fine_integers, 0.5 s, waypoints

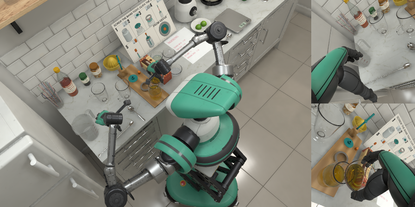R 422 -123 1093, -2 -18 -98, 99 -15 0, 76, tips 16 1 124, 24 92 125, 6 91 125, -10 43 56, -22 42 51. L 409 256 1136, 0 0 -100, -100 0 0, 96, tips 15 12 123, 21 -106 124, 4 -106 125, -13 -107 122, -28 -104 102. Base. Camera -217 461 2229, 40 -33 -85, -78 -62 -12
42245,-12258,109331,22823,19698,-2059,7619,1575,57,12448,2429,9231,12505,573,9120,12513,-991,4282,5579,-2168,4151,5117,40875,25636,113636,22206,-22191,0,9600,1509,1204,12307,2107,-10567,12423,402,-10620,12530,-1250,-10691,12154,-2810,-10438,10221,0,0,0

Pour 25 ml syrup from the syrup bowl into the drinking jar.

41946,-13651,109418,24415,21105,1702,6171,1693,2174,12466,2287,8020,12540,628,8102,12434,-1007,4265,5575,-2088,4028,5250,40846,25638,113669,22215,-22196,-1,9600,1509,1204,12307,2108,-10567,12423,402,-10620,12530,-1250,-10691,12154,-2810,-10438,10221,-19,-32,2
